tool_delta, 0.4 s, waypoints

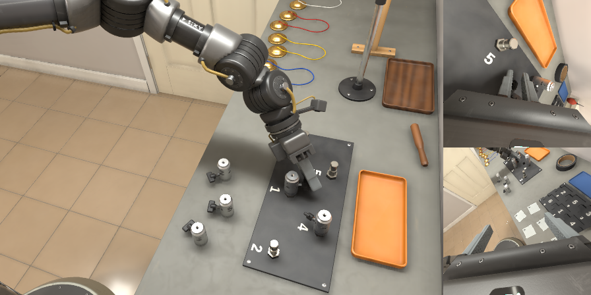R -249 400 -34, 38 64 67, 76 19 -62, 110. L 134 617 409, 41 76 -51, 10 -59 -80, 19. Camera 658, -7 77 64, 100 9 0

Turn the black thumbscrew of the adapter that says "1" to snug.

R500500500 L499502483499500500504
